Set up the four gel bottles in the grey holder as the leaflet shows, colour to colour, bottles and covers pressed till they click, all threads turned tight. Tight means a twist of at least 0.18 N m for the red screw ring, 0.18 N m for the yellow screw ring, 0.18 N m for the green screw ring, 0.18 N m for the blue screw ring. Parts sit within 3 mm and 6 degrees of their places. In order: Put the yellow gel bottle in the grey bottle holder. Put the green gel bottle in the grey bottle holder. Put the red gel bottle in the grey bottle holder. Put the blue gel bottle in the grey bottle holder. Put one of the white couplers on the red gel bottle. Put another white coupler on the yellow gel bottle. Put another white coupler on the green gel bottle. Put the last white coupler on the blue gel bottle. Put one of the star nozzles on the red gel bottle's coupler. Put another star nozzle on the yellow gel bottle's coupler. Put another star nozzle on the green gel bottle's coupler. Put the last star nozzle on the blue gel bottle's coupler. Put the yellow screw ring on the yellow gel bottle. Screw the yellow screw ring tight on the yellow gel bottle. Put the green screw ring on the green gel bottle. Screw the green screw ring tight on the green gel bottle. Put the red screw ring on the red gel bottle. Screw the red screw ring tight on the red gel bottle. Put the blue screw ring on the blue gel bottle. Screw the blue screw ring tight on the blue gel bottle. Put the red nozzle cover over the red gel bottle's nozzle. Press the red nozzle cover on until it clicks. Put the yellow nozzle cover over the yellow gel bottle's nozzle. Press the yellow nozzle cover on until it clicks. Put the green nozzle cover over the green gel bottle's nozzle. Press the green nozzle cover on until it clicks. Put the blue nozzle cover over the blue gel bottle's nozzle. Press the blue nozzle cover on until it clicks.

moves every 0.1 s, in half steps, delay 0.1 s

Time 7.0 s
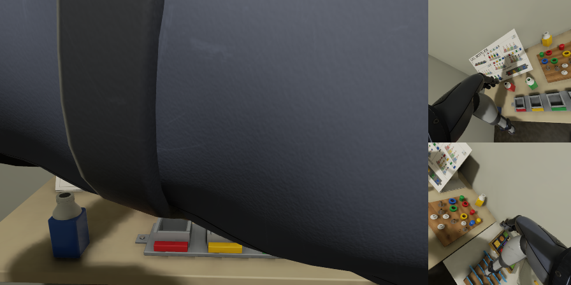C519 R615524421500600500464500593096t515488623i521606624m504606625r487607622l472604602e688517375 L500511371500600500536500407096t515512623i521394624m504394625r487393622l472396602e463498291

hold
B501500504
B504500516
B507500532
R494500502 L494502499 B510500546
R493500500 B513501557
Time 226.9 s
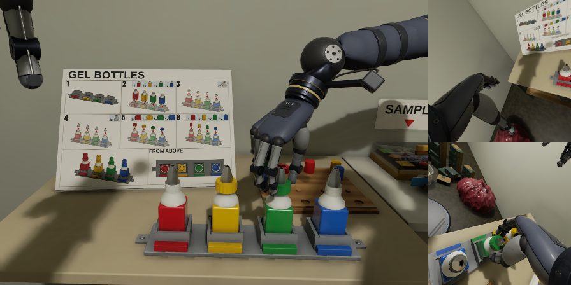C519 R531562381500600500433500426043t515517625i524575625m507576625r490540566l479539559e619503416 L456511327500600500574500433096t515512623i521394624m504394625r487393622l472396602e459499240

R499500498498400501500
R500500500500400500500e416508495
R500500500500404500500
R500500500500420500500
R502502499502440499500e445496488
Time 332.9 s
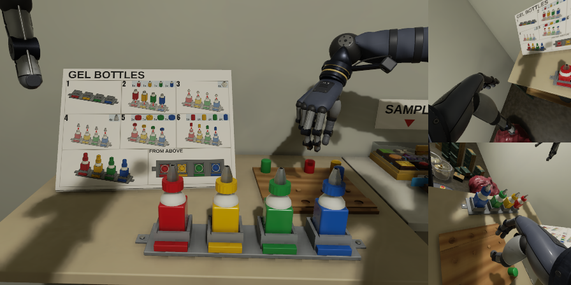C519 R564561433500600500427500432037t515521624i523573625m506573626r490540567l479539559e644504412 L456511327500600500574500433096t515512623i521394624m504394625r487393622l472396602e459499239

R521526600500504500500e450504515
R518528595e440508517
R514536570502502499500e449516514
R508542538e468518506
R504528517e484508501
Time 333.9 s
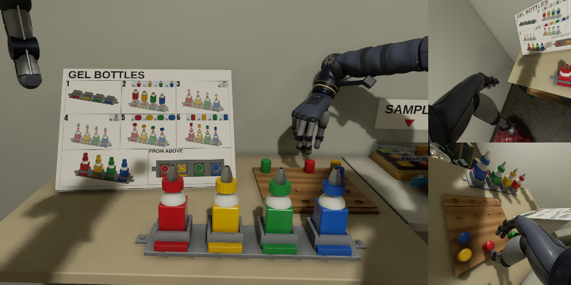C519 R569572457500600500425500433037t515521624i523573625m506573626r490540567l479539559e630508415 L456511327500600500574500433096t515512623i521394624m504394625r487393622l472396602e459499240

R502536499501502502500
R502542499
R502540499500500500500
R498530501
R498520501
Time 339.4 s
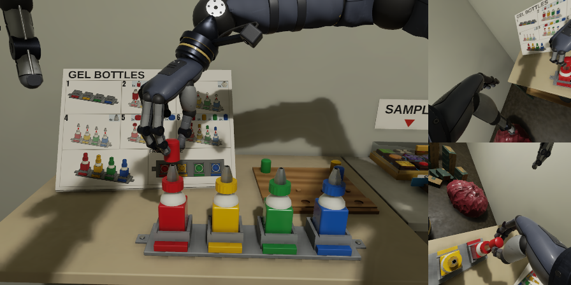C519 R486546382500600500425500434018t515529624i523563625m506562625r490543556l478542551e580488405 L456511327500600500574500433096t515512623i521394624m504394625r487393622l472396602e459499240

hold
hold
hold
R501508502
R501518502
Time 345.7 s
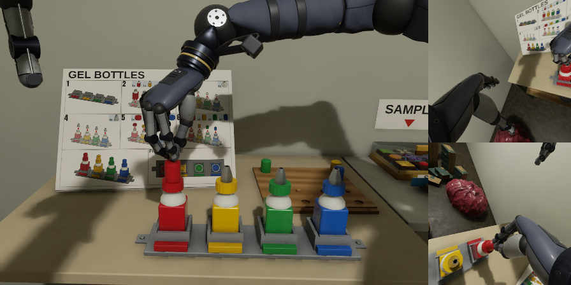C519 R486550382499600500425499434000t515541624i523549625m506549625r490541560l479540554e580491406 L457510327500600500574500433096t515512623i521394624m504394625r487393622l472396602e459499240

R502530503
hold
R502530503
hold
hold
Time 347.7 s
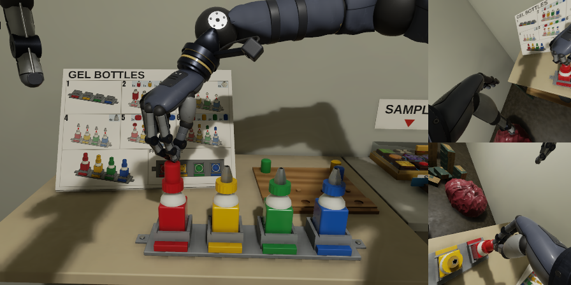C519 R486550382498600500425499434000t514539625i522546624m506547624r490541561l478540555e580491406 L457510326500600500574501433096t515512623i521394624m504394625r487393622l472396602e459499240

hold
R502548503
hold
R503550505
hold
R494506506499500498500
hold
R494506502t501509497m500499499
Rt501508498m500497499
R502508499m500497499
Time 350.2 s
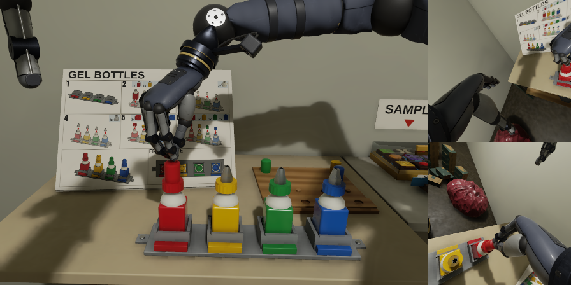C519 R486549383500600500425500434000t515543624i524550625m507549625r490542558l478541552e580491406 L456511327500600500574500433096t515512623i521394624m504394625r487393622l472396602e459499240

Ri500499500m499500500r499500501l501499501
Rr500499502
Rm500499500r500499502l501499502
R500506500
R500516500t500504499i499498499r500500501l500500501
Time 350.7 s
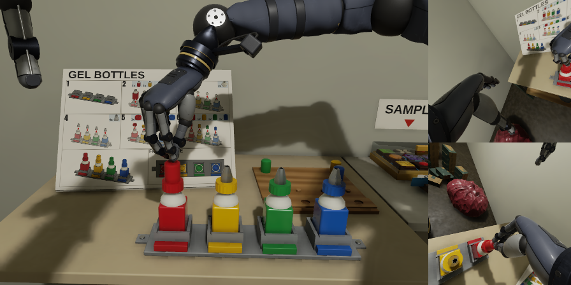C519 R486550383500600500425500434000t515542624i524550625m506550625r490541559l479540554e580491406 L456511327500600500574500433096t515512623i521394624m504394625r487393622l472396602e459499240

R500522500
R501532502t501507498i499497499m500497499r500500501l500500501e498508501
R501534502t501512496i498494498m500495497r500500499l500500499
R501536502t502514495m500494497r500501498l500501498
Ri498493497r500501497
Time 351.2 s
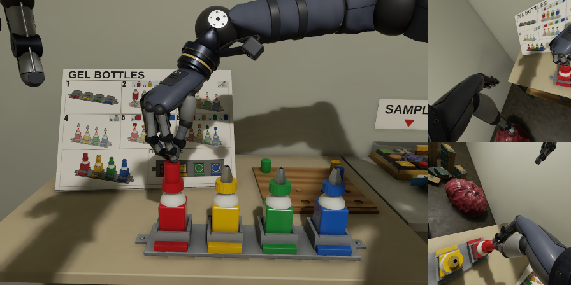C519 R486550383498600500425499434000t515542624i523550625m506549625r490542559l478541554e580491406 L457510327500600500574500433096t515512623i521394624m504394625r487393622l472396602e459498239

Rl500501498
Ri498494497r499501498
hold
hold
R498536501
R498538501
Rr500500499l500500499
R498540501
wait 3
R500530500
R500518500
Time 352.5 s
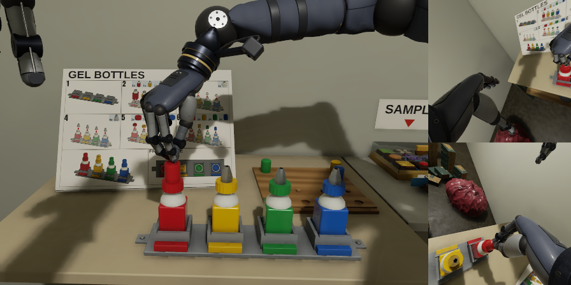C519 R486550383499600501425499434000t515543624i523550625m507549625r490543556l478542551e580491406 L457510327500600500574500433096t515512623i521394624m504394625r487393622l472396602e459499239

R498506501
R500498500
R500496500
hold
R500498500
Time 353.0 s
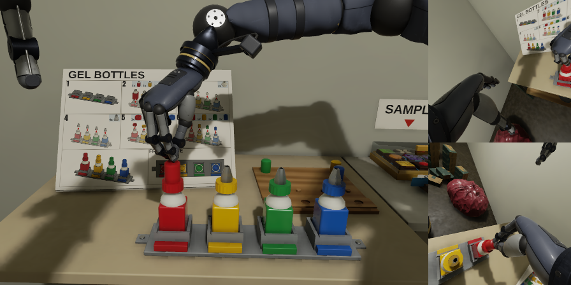C519 R486549383500600500425500434000t515543624i523550625m507549625r490543556l478542551e580491406 L456511327500600500574500433096t515512623i521394624m504394625r487393622l472396602e459498239

hold
hold
R513480509500502500500t501512495m499495497
R530464521500504500500t501504498i500500499m500502499r500499502l501500501e534476509
R556478540500508500500t500489500i501513501m501514500r500498506l501498505e562480519
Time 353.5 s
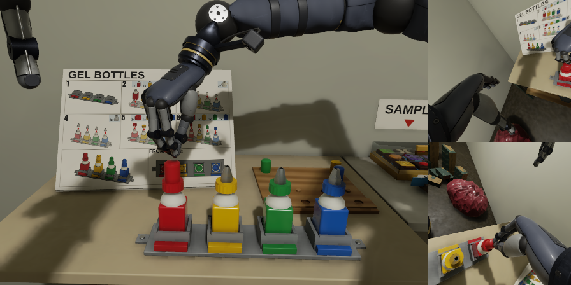C519 R489545385500600500424500435000t515543624i523551625m507550625r490543556l478542551e584489407 L456511327500600500574500433096t515512623i521394624m504394625r487393622l472396602e459498239

R577506553500512500500t500479501i502520501m501520501l501499505e582496528
R585518562500514500500t499479501i500519500m499520501r500499507l501498507e589504528
R584520565500512500500e592512524
R586522564499512498500r500499503e590514518
R587522561499512498500t500498500m500501500r500500502e589514512
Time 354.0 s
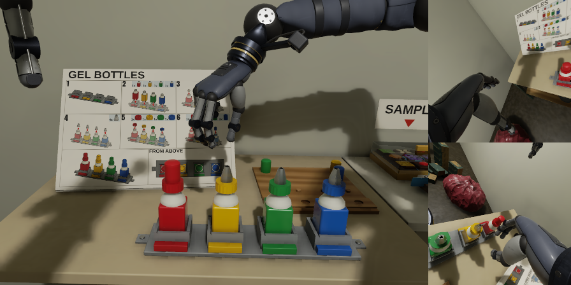C519 R511549401500600500417500444036t515522624i524572625m506573625r490540565l479539559e608490414 L456511327500600500574500433096t515512623i521394624m504394625r487393622l472396602e459499240

R585520562500512500500e585516507
R585520562500514500500e585520503
R586520564500514500500e582520498
R586522564500512500500e577520494
R585520562499512498500
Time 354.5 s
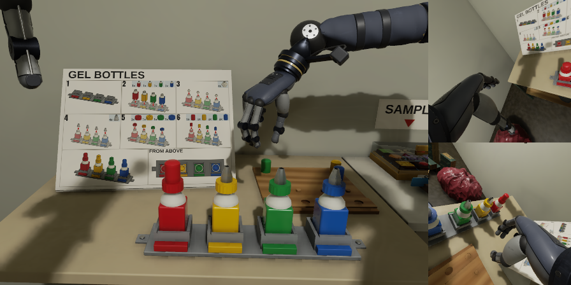C519 R532554417499600500411499454037t515520624i524572625m506573625r490540566l479539559e627494414 L456511327500600500574500433096t515512623i521394624m504394625r487393622l472396602e459499240

R585520562501512497500
R585520562502512499500
R585522562500514500500
R585522562500514500500e556520480
R585520562499512498500e546516483
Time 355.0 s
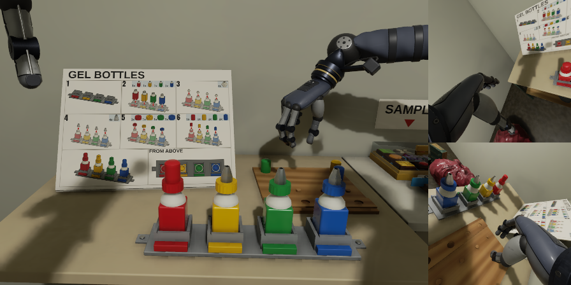C519 R558561436499600500406499466037t515520624i524572625m506573625r490540566l479539559e649502410 L456511327500600500574500433096t515512623i521394624m504394625r487393622l472396602e459498240

R585520562499512498500e540514481
R585522562502514499500
R583520563502514499500
R580522558500512500500
R559532543500508500500
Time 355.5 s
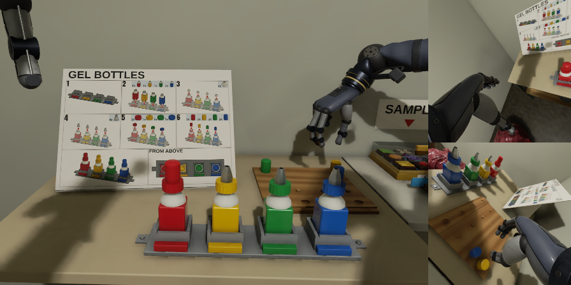C519 R581566452499600500402499478037t515520624i524572625m506573625r490540566l479539559e658507405 L456511327500600500574500433096t515512623i521394624m504394625r487393622l472396602e459499240

R532540524
R514528510501502497500
R504510502
R499500498500500500500
R499500498
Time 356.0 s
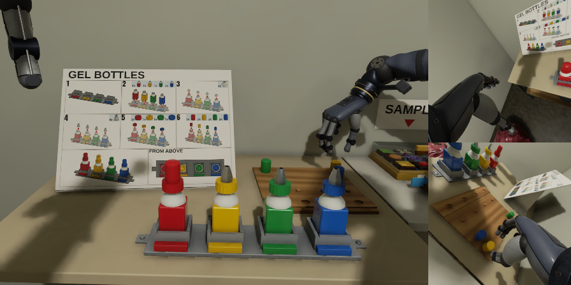C519 R585572456500600500402500480037t515520624i524572625m506573625r490540566l479539559e658508405 L456511327500600500574500433096t515512623i521394624m504394625r487393622l472396602e459499240

hold
hold
R500518500
R499536498
R500542500
R500538500
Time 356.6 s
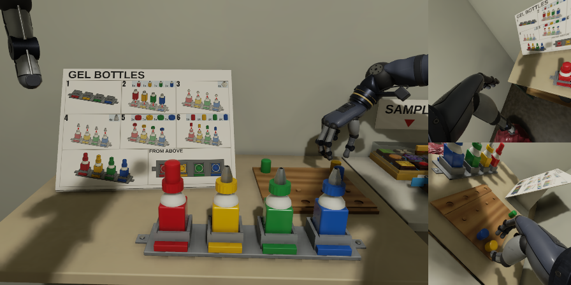C519 R585578456500600500402500480037t515520624i524572625m506573625r490540566l479539559e657509406 L456511327500600500574500433096t515512623i521394624m504394625r487393622l472396602e459499240

R500528500
R500518500
R500508500
hold
hold
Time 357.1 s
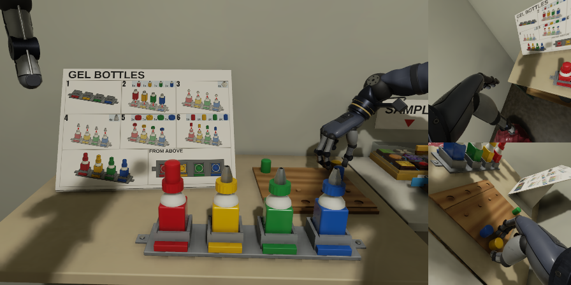C519 R585583456500600500402500480037t515520624i524572625m506573625r490540566l479539559e656509407 L456511327500600500574500433096t515512623i521394624m504394625r487393622l472396602e459499240

Rt500505500i500497500m500496500
Ri500496500m500495500
Rt500505500i500496500m500495500
Rt500504500i500496500m500495500
Rt500504500i500496500m500495500
Rt500504500i500496500m500495500
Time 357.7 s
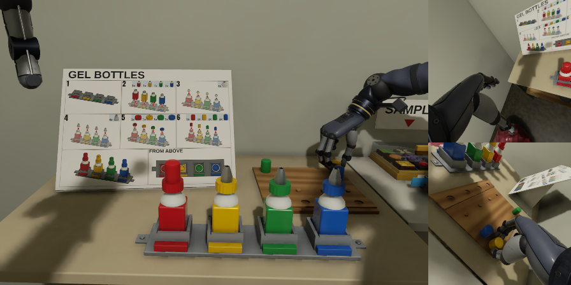C519 R585583456500600500402500480023t515527624i524566625m506565625r490540566l479539559e656509407 L456511327500600500574500433096t515512623i521394624m504394625r487393622l472396602e459499240

Rt500504500i500496500m500495500
Rt500499500i500496500m500500499
Rt500503499i499500500m500498499
Rt501509497i499499499m500496498r500500498l500500499
Rt501515496i499496498m500493498r500500497l500500497
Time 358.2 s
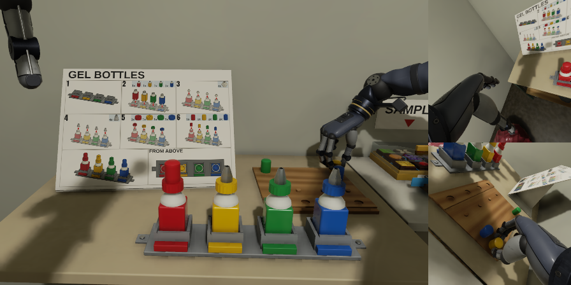C519 R585583456500600500402500480021t515528624i523564625m506563625r490540566l479539559e656509407 L456511327500600500574500433096t515512623i521394624m504394625r487393622l472396602e459499240

Rt501511498i500496499m500494499r500500497l501500497
Rt500509498m500494498r500500497
Rr500500497l501501497
hold
Ri499496499r500500497l500500498
Rt500510498r500501497l500500498
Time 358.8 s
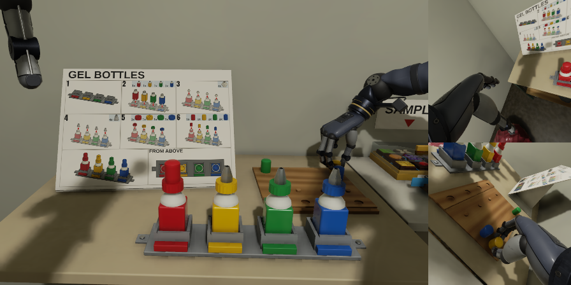C519 R585583456500600500402500480019t516529624i524564625m507563626r490540561l479540555e656509407 L456511327500600500574500433096t515512623i521394624m504394625r487393622l472396602e459499240

R500496500t500510497l500500498
R499480498t500511497i499495499r500501498l500501498
R495460496r500501498
R480444480l500501499
R461440461
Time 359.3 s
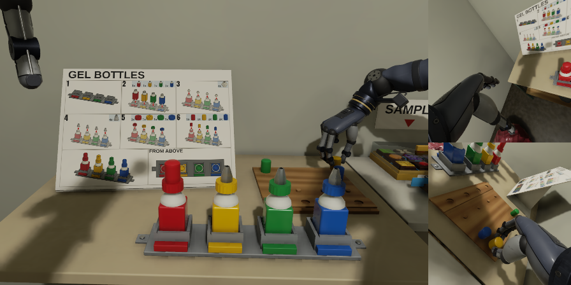C519 R584577455500600500402500480019t516529624i523564625m507563626r490542557l479540552e658508405 L456511327500600500574500433096t515512623i521394624m504394625r487393622l472396602e459499240

R443452444r500501499l500501499
R432464434
R428470432
R428470432
R427470430e479484511
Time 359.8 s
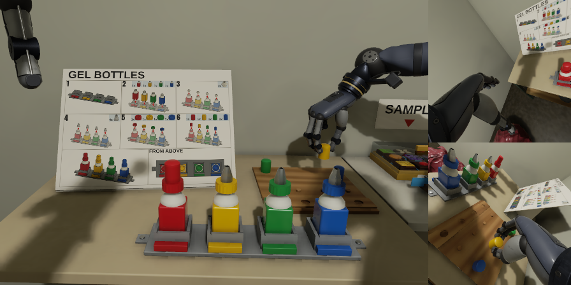C519 R570566441500600500402500480019t516529624i523564625m507563626r490543556l478542551e658507405 L456511327500600500574500433096t515512623i521394624m504394625r487393622l472396602e459499240

R427470430e473476513
R429470429
R428470432
R428470432
R428470432
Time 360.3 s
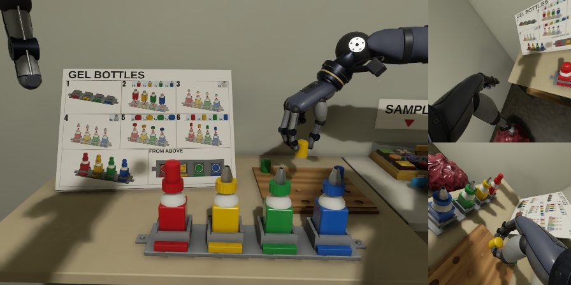C519 R548557420500600500402500480019t516529624i523564625m507563626r490543556l478542551e646501410 L456511327500600500574500433096t515512623i521394624m504394625r487393622l472396602e459499240

R429470429e440464514
R429470429e434456512
R428468432
R428470432
R430472431
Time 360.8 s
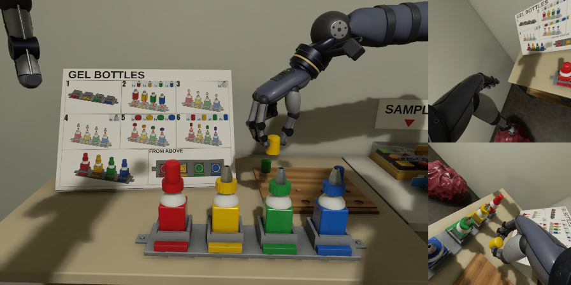C519 R528549401500600500402500480019t516529624i523564625m507563626r490543556l478542551e628490414 L456511327500600500574500433096t515512623i521394624m504394625r487393622l472396602e459499240

R428470432
R428472432t499511497i500495498e417458489
R433478436
R458500456
R481522481
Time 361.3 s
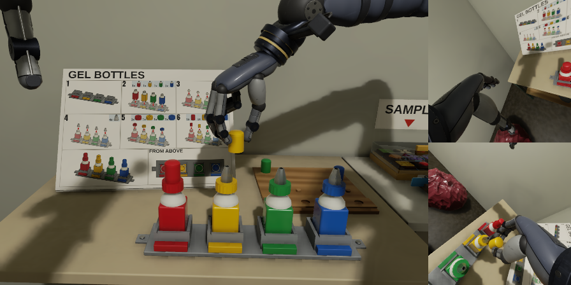C519 R509542383500600500402500480019t515529624i524564625m507563626r490543556l478542551e608482411 L456511327500600500574500433096t515512623i521394624m504394625r487393622l472396602e459499240

R496520498m499493497
R501508502
hold
Ri499496499
hold
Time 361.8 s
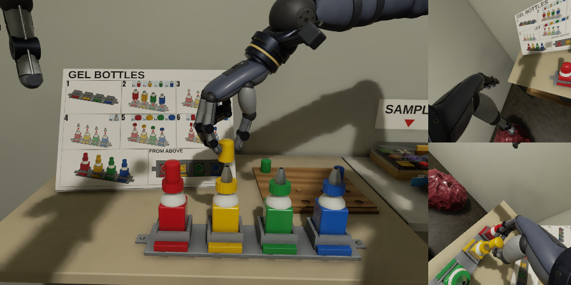C519 R508546382500600500402500480019t515529624i524563625m506563625r490543556l478542551e606483411 L456511327500600500574500433096t515512623i521394624m504394625r487393622l472396602e459499240

R500500500
Rt500512497i499495499
hold
hold
R502510499t501513496
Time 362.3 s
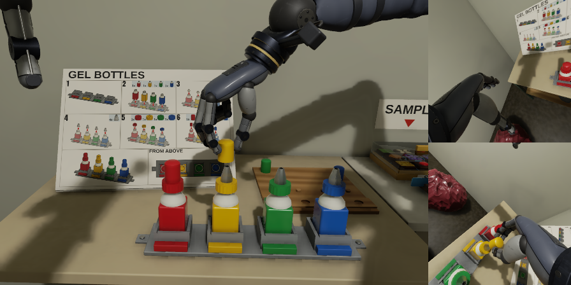C519 R508546382500600500402500480019t515529624i524564625m506563625r490543556l478542551e606483411 L456511327500600500574500433096t515512623i521394624m504394625r487393622l472396602e459499240

R504520500
R504526500
R502526499
R500526500
R500524500
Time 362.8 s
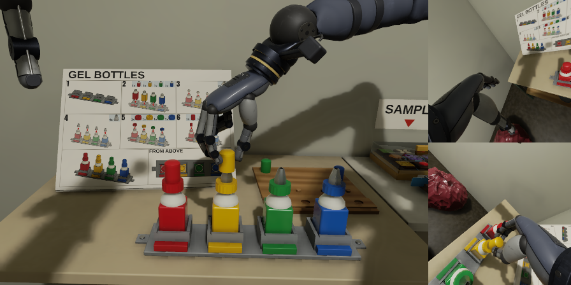C519 R508551382500600500402500480019t515530624i524564625m506563625r490543556l478542551e606486412 L456511327500600500574500433096t515512623i521394624m504394625r487393622l472396602e459499240

R500520500e494498499
R500514500e494496499
R500506500e497500499
R501504502502502499500e497500499
R501504502
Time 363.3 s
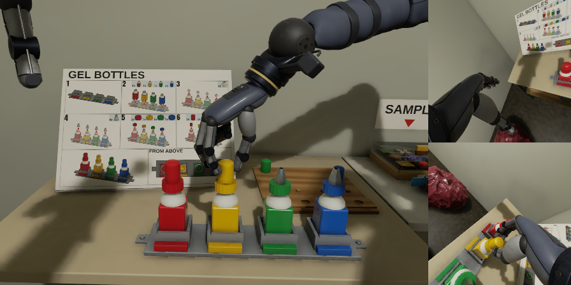C519 R508555382499600500402499480018t515530624i524564625m506563625r490543556l478542551e605485412 L456511327500600500574500433096t515512623i521394624m504394625r487393622l472396602e459499240

hold
Rt500510498m500495499
Rt500503499i500498499m500498499
Rt500499500i500501500m500501500
Rt500498500i500503500m500502500
